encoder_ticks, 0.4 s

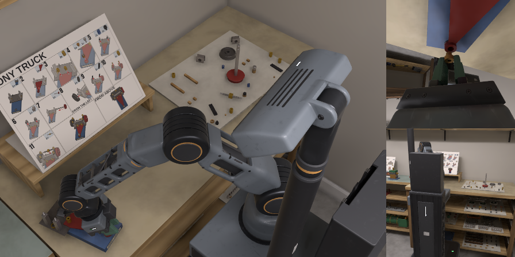R joints -45 39 93 0 68 0, 366 308 66, -24 -24 -94, 70 -71 0, 16. Torso joints 505. Base. Camera -205 616 1186, 43 -49 -76, -75 -66 0
1535,2490,3106,2048,2825,2052,16,505,0,0,2048

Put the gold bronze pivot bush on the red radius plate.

1536,2495,3114,2048,2809,2050,0,505,0,0,2048
